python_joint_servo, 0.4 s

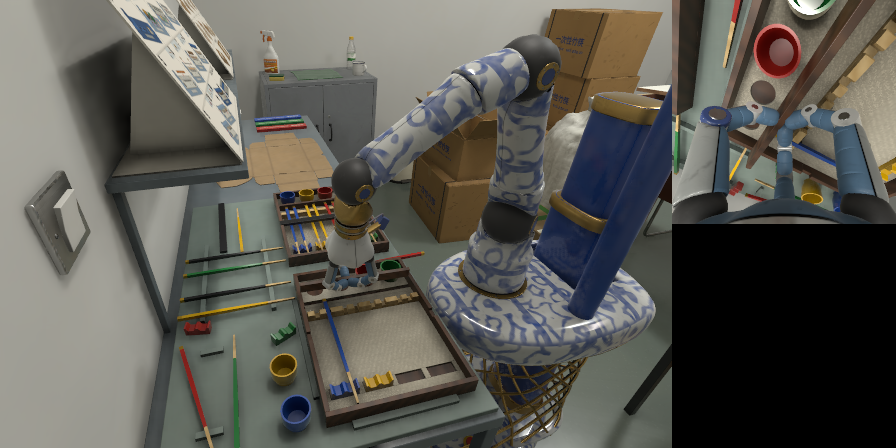R joints -34 13 -27 113 -3 57 -79, 442 31 60, -1 -15 -99, 3 99 -15, 6, tips 0 -14 132, 7 5 131, -7 5 131. Torso joints 418. Base. Camera 606 573 569, -21 -81 -54, -97 26 0
arm.servo_j([-0.601, 0.219, -0.478, 1.974, -0.058, 1.000, -1.379])
arm.gripper.move(0.006)
arm.move_thumb(0.000, -0.014, 0.132)
arm.move_index(0.007, 0.005, 0.131)
arm.move_middle(-0.007, 0.005, 0.131)
torso.move(0.418)
base.move(0.000, 0.000, 0.000)

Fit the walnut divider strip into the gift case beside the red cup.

arm.servo_j([-0.598, 0.215, -0.474, 1.994, -0.065, 0.984, -1.399])
arm.gripper.move(0.000)
arm.move_thumb(0.000, -0.003, 0.125)
arm.move_index(0.006, -0.002, 0.128)
arm.move_middle(-0.006, -0.002, 0.128)
